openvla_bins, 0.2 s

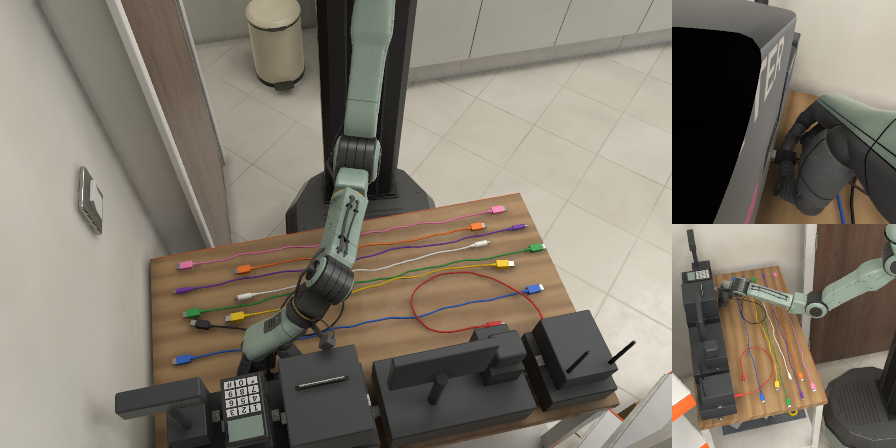R -128 311 1099, 2 85 53, -100 5 -5, 2, tips 19 42 128, 25 72 132, 8 54 76, -14 52 67. Base. Camera 1108, -2 -55 -84

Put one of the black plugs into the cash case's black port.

129 130 127 128 128 128 0 128 128 128 128 128 128 128 128 128 128 128 128 128 128 128
